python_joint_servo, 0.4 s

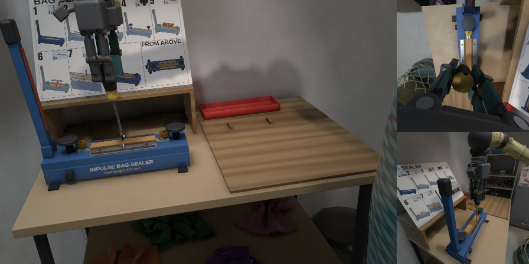R joints 123 22 65 88 -59 -82 24, 778 0 253, 0 -1 -100, 55 -84 1, 31. Torso joints 534. Base. Camera 80 422 435, 66 -64 -40, -72 -69 -7
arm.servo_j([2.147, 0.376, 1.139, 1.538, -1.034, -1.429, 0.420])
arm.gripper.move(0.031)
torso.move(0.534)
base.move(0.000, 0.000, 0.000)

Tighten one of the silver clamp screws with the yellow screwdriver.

arm.servo_j([2.129, 0.382, 1.140, 1.555, -1.054, -1.406, 0.430])
arm.gripper.move(0.000)
